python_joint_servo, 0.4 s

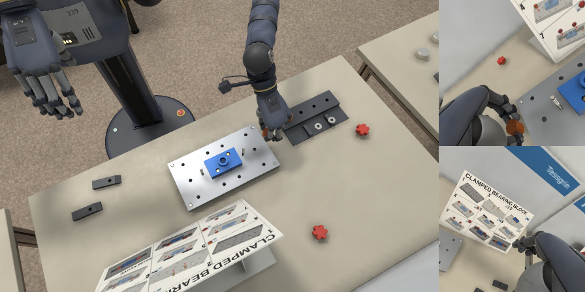R joints 131 10 -84 94 -85 97 -96, 438 54 403, 0 0 -100, 100 0 0, 96, tips 15 -12 123, 21 106 124, 4 106 125, -13 107 122, -28 104 102. L joints 59 89 -66 114 61 -56 46, 490 448 87, 0 0 -100, -98 -20 0, 17, tips 15 -31 124, 24 -62 125, 6 -64 126, -10 -41 57, -22 -41 51. Torso joints 680. Base. Camera 826 253 825, -41 6 -91, 26 96 -5
right.servo_j([2.288, 0.182, -1.459, 1.645, -1.491, 1.690, -1.670])
right.gripper.move(0.096)
right.move_thumb(0.015, -0.012, 0.123)
right.move_index(0.021, 0.106, 0.124)
right.move_middle(0.004, 0.106, 0.125)
right.move_ring(-0.013, 0.107, 0.122)
right.move_little(-0.028, 0.104, 0.102)
left.servo_j([1.036, 1.546, -1.148, 1.982, 1.071, -0.975, 0.795])
left.gripper.move(0.017)
left.move_thumb(0.015, -0.031, 0.124)
left.move_index(0.024, -0.062, 0.125)
left.move_middle(0.006, -0.064, 0.126)
left.move_ring(-0.010, -0.041, 0.057)
left.move_little(-0.022, -0.041, 0.051)
torso.move(0.680)
base.move(0.000, 0.000, 0.000)

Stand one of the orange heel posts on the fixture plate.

right.servo_j([2.288, 0.182, -1.459, 1.646, -1.491, 1.690, -1.669])
left.servo_j([1.009, 1.431, -1.156, 1.994, 0.947, -1.026, 0.918])
left.gripper.move(0.002)
left.move_thumb(0.015, -0.042, 0.121)
left.move_index(0.023, -0.058, 0.124)
left.move_middle(0.006, -0.057, 0.123)
left.move_ring(-0.010, -0.043, 0.056)
left.move_little(-0.021, -0.041, 0.051)
